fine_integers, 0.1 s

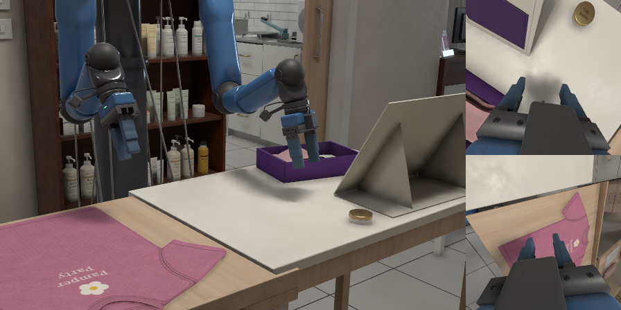R 413 -261 934, 50 -1 -87, 87 -1 50, 38. L 539 174 873, 28 5 -96, 28 -96 3, 72. Base. Camera 1555 -871 1272, -76 60 -26, 62 79 2
41347,-26090,93415,19379,19125,5130,3830,53891,17363,87277,-30694,-4407,-4517,7164,0,0,0

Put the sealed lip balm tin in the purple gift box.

41354,-26086,93411,19380,19128,5137,3830,56208,15638,86941,-30890,-3054,-4783,6864,2,-4,-2
